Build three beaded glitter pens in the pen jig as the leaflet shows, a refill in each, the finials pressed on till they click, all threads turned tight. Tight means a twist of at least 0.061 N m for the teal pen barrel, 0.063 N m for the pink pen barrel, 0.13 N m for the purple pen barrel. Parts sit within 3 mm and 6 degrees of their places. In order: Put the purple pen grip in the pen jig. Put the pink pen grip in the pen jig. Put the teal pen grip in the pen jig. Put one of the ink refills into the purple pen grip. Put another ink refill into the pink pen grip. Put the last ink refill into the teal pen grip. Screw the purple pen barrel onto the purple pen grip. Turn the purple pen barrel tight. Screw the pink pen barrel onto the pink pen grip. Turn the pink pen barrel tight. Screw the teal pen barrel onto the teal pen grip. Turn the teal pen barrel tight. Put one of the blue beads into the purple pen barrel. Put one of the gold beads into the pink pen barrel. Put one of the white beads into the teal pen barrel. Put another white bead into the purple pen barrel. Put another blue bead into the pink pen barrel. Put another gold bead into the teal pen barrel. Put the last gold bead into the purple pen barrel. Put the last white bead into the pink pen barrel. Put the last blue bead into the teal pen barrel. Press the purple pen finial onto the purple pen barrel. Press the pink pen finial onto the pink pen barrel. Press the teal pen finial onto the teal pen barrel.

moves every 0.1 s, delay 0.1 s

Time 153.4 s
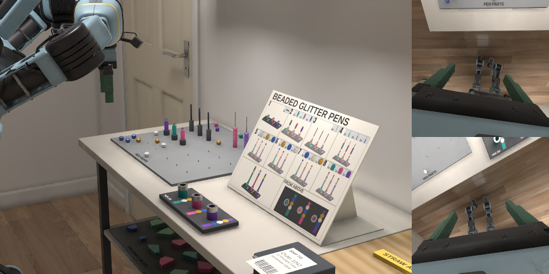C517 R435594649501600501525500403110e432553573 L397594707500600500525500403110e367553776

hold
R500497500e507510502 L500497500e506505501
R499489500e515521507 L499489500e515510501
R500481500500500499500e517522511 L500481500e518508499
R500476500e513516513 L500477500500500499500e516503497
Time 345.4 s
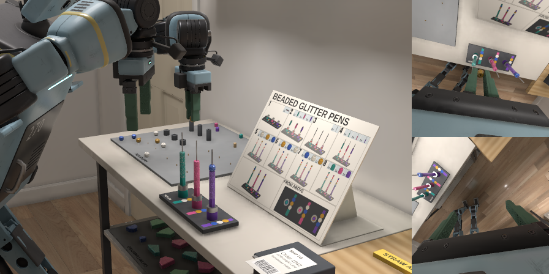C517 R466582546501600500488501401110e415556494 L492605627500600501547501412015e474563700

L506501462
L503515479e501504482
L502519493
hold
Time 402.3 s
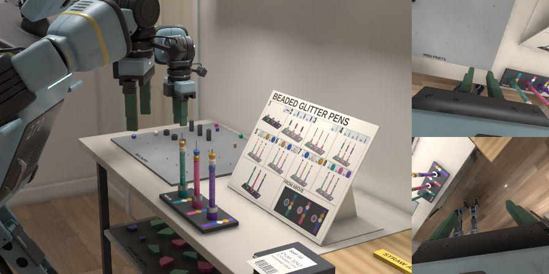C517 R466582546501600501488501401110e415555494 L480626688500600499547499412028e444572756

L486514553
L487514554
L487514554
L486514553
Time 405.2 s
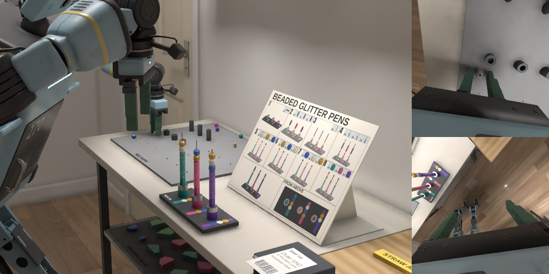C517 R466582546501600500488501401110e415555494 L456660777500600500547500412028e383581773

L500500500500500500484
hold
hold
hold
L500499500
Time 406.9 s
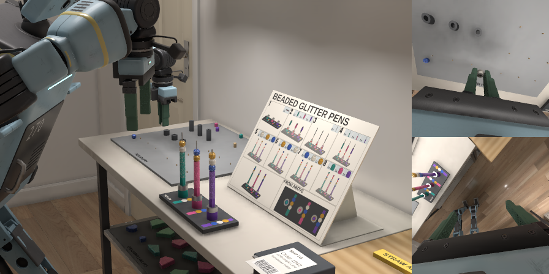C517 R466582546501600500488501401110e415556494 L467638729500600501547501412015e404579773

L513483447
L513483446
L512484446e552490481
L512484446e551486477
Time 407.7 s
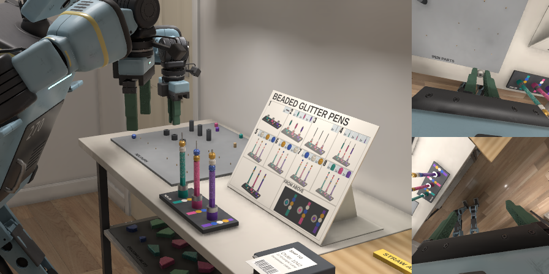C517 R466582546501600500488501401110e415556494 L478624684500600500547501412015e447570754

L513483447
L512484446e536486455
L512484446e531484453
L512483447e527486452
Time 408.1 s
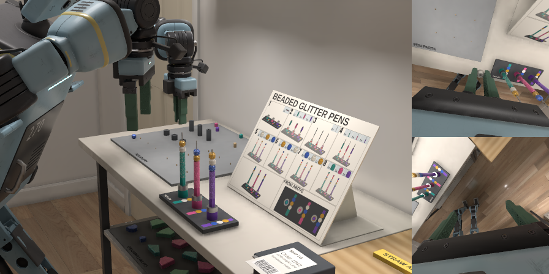C517 R466582546501600500488501401110e415556494 L483617661500600501547501412015e462565735

L512482447e523488450
L512485447e519489450
L512484447e515489450
L512483447e512491447
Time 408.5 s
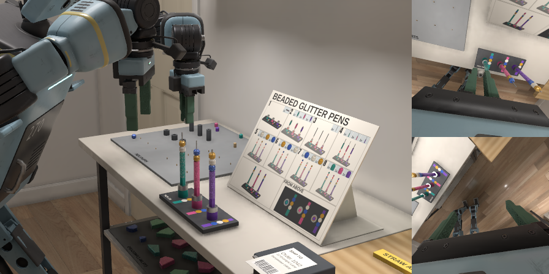C517 R466582546501600500488501401110e415556494 L489610638500600501547501412015e471559713

L512485447e508492447
L512489450e504492448
L509501463
L505514480
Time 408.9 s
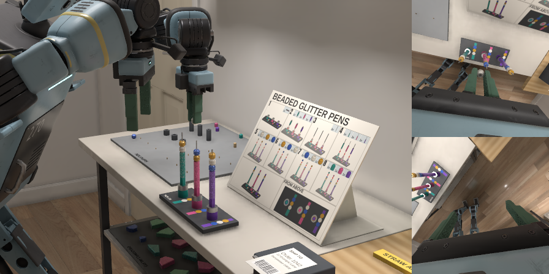C517 R466582545501600501488501401110e416556495 L493606618500600501547501412015e473557692

L502514493
L501507499
hold
hold
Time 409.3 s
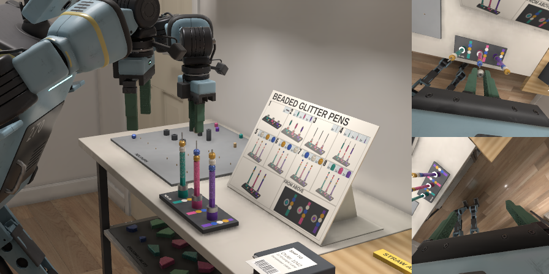C517 R466582546501600500488501401110e416556495 L494610616500600500547500412015e474559690

L500507501
L500514502
L500516501
L500514500
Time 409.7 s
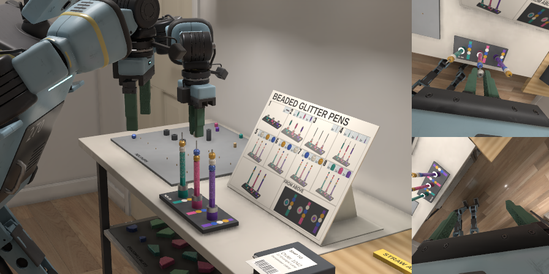C517 R466582546501600500488501401110e415556494 L494614616500600500547500412015e475561691

L500516500
L500518500
L500512500
L500504500
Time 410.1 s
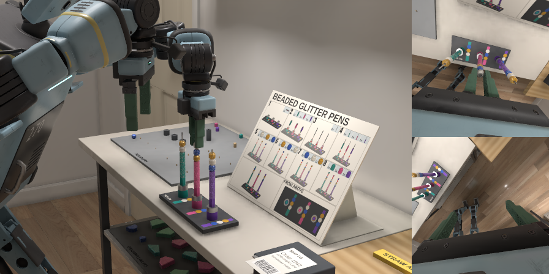C517 R466582546501600500488501401110e415556494 L494620616500600500547500412015e475565691

hold
hold
L500500500500500500513
hold
hold
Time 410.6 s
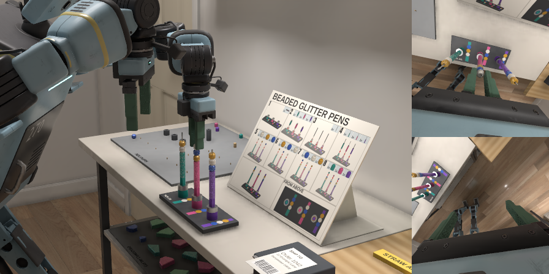C517 R466582546501600500488501401110e415556495 L494620616500600500547500412029e475565691

hold
L500498500
L500488500
L500476502
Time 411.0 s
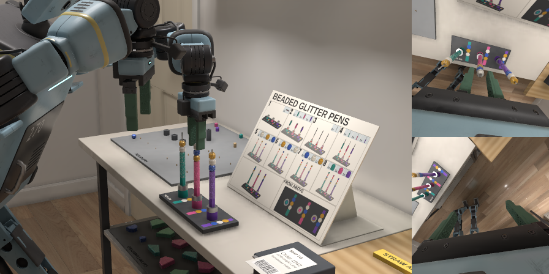C517 R466582546501600500488501401110e415556494 L494619616500600500547500412028e475564691

L496469512e497483512
L492472525e495483525
L489488539e495492539
L486506549e494504549
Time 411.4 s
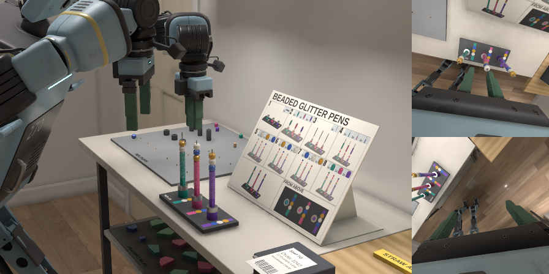C517 R466582546501600501488501401110e415555494 L491608626501600500547500412028e473558701

L485514553e491509554
L485515553e487509553
L485515552e483508552
L485516553
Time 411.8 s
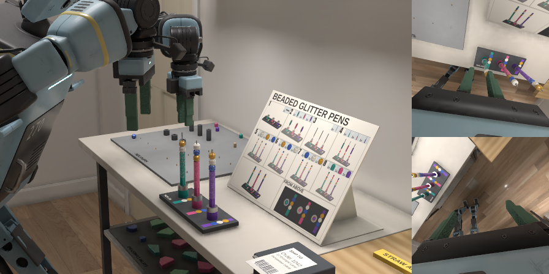C517 R466582546501600501488501401110e415556494 L484614648501600500547499412028e468562724

L485515553
L485515553
L485515552
L484515552
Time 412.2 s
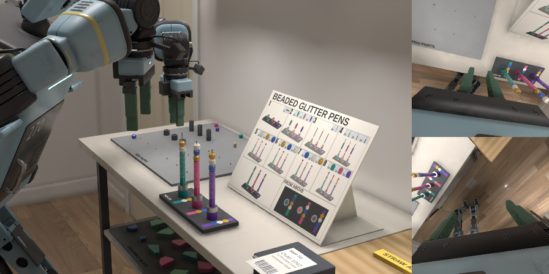C517 R466582546501600501488501401110e415556494 L478621671500600500547500412028e455568745

L485514552e458510543
L485515553e454510539
L484515552e450512537
L483515552e447513532
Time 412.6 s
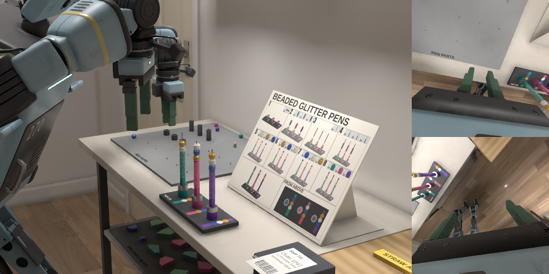C517 R466582546501600501488501401110e415556494 L471627693500600500547500412028e435573762

L483514552
L482514552
L481516552
L480515551
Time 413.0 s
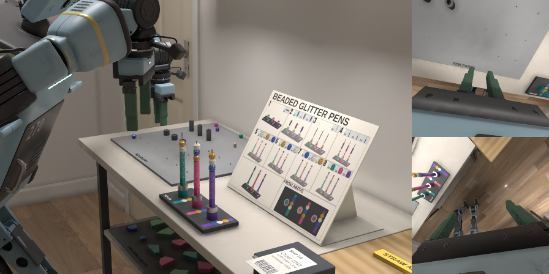C517 R466582546501600501488501401110e415556494 L463634716500600499547499412028e410578772

L479515550
L478514550501500500500e444508504
L477514550e446509499
L476515549e449507495
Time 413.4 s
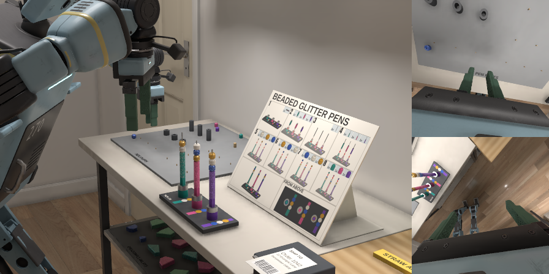C517 R466582546501600501488501401110e415556494 L453640737500600500547500412028e386582774

L475515549e454504492
L475515549e457502491
L475514549e462500490
L476515547e469501490
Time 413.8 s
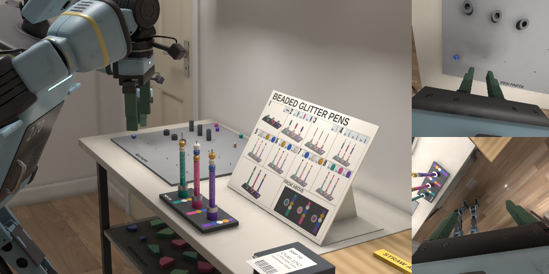C517 R466582546501600501488501401110e415555494 L443646758500600499547499412028e367583770

L482517535
L489517521
L495510510
hold
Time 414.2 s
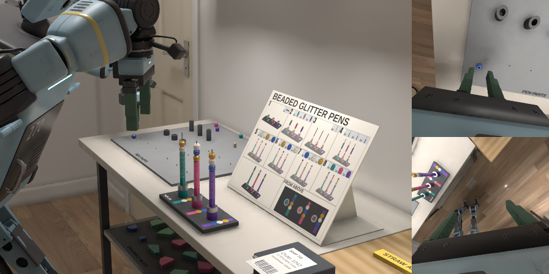C517 R466582546501600500488501401110e415556494 L437653768500600500547500412028e361583768

hold
hold
L501509499
L501517499
L501518499
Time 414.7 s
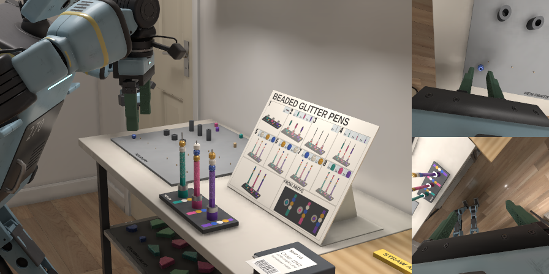C517 R466582546501600501488501401110e415556494 L437655768500600500547500412028e362583768

L501514500e503504501
L500509500
L500504500
hold
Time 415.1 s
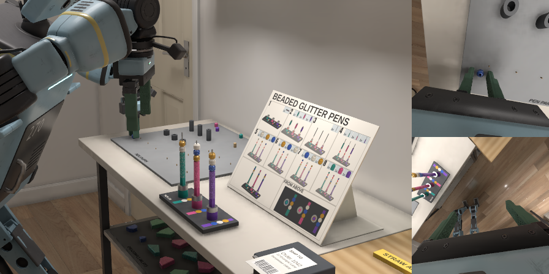C517 R466582546501600500488501401110e415556494 L437660768500600500547500412028e363584769

hold
L500500500500500500484
hold
hold
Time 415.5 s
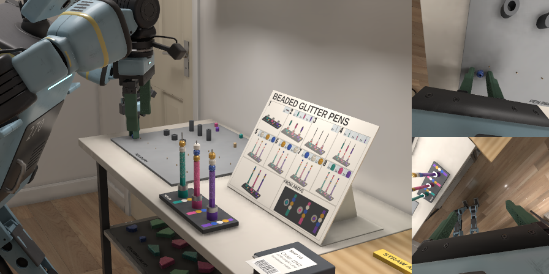C517 R466582546501600500488501401110e415556494 L437660768500600500547500412015e363584769

hold
L501498499
L503490494
L506482486
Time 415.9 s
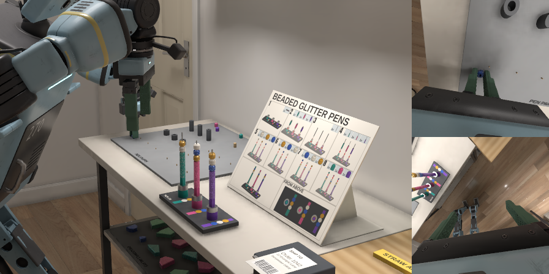C517 R466582546501600500488501401110e415556494 L437660768500600500547500412015e363584769

L514480472
L521481459e522500508
L524482453e530501509
L524482453e537500508
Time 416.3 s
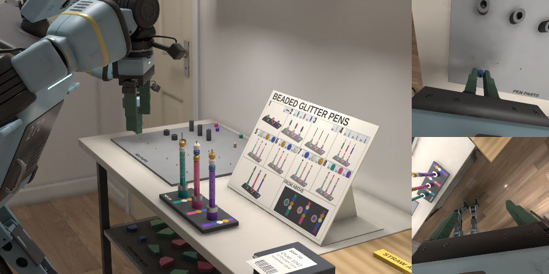C517 R466582546501600500488501401110e415555494 L444651755500600500547500412015e372583771

L523483453e542499508
L524481453e546497507
L523481452e550494504
L521482451e553494500
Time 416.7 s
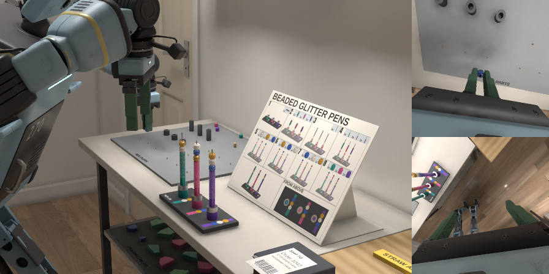C517 R466582546501600500488501401110e415556494 L454643735500600500547500412015e392582774

L521481451
L519481451
L518482450
L517482450
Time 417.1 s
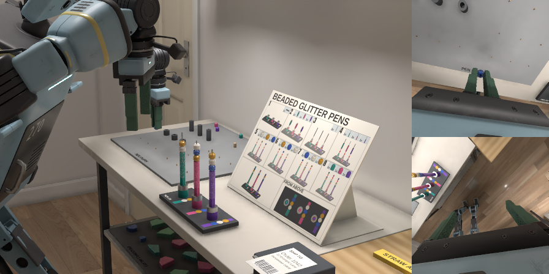C517 R466582546501600500488501401110e415556494 L463635714500600501547501412015e416578771

L517481450e556484478
L515481449e553482474
L514482449e550482470
L513482449e547484466
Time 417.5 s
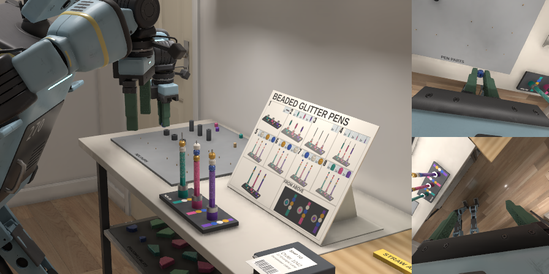C517 R466582546501600500488501401110e415556494 L470627692500600501547501412015e439571759

L513482449e545484461
L512482448e540485459
L512482448e535484458
L512481449e531485456
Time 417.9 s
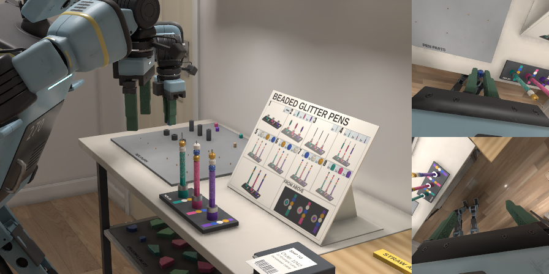C517 R466582546501600500488500401110e415556494 L475620670500600501547501412015e457564741

L512481449e527485454
L513482449499501500500e523486453
L513483449e519487452
L512483451
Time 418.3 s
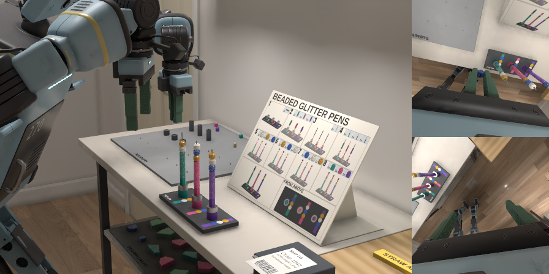C517 R466582546501600500488501401110e415556494 L481612648500600500547501412015e468558721

L509492462
L506501476
L503504489
L501502497
